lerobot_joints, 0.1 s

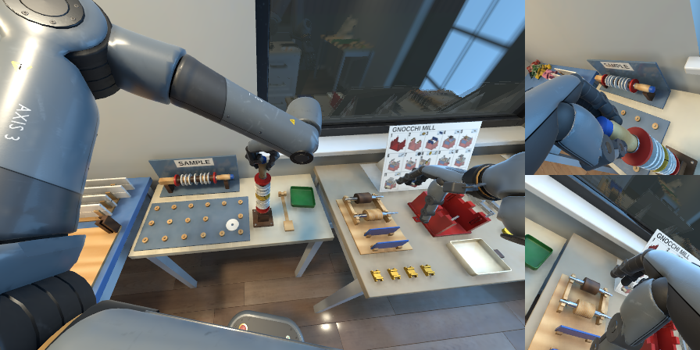R joints 12 146 -33 144 66 -13 72, 453 -343 339, 0 0 -100, 100 0 0, 96, tips 17 -13 122, 29 106 123, 6 107 125, -18 107 121. L joints 117 41 -107 112 96 -93 155, 527 69 331, 1 0 -100, -34 -94 -1, 18, tips 17 -29 123, 25 -63 125, 6 -64 124, -14 -43 56. Torso joints 729. Head 8 47. Camera 129 12 716, 67 10 -73, 15 -99 0
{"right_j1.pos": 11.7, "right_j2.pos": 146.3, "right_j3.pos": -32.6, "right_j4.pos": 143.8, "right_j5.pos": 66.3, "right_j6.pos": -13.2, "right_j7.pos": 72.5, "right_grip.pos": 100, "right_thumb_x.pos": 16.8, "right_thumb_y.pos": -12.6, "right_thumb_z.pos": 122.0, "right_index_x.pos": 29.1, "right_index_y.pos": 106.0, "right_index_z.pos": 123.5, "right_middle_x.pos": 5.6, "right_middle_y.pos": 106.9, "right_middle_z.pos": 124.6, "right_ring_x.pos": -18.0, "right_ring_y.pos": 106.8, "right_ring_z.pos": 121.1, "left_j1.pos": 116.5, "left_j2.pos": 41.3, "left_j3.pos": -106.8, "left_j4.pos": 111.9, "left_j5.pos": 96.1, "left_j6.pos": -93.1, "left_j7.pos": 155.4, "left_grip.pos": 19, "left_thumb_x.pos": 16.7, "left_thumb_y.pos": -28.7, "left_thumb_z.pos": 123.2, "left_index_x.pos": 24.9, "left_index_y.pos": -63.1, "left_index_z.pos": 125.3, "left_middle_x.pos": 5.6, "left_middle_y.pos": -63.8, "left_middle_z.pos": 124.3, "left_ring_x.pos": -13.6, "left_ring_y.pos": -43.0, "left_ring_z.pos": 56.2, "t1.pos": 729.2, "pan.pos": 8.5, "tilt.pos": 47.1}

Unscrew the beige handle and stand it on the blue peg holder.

{"right_j1.pos": 11.7, "right_j2.pos": 146.3, "right_j3.pos": -32.6, "right_j4.pos": 143.9, "right_j5.pos": 66.3, "right_j6.pos": -13.2, "right_j7.pos": 72.5, "right_grip.pos": 100, "right_thumb_x.pos": 16.8, "right_thumb_y.pos": -12.6, "right_thumb_z.pos": 122.0, "right_index_x.pos": 29.1, "right_index_y.pos": 105.9, "right_index_z.pos": 123.5, "right_middle_x.pos": 5.6, "right_middle_y.pos": 106.9, "right_middle_z.pos": 124.6, "right_ring_x.pos": -18.0, "right_ring_y.pos": 106.8, "right_ring_z.pos": 121.1, "left_j1.pos": 116.5, "left_j2.pos": 42.3, "left_j3.pos": -106.9, "left_j4.pos": 113.1, "left_j5.pos": 94.8, "left_j6.pos": -92.0, "left_j7.pos": 154.2, "left_grip.pos": 5, "left_thumb_x.pos": 16.7, "left_thumb_y.pos": -29.7, "left_thumb_z.pos": 123.2, "left_index_x.pos": 24.9, "left_index_y.pos": -62.1, "left_index_z.pos": 125.3, "left_middle_x.pos": 5.6, "left_middle_y.pos": -62.8, "left_middle_z.pos": 124.3, "left_ring_x.pos": -13.4, "left_ring_y.pos": -42.5, "left_ring_z.pos": 56.5, "t1.pos": 729.1, "pan.pos": 8.4, "tilt.pos": 47.1}
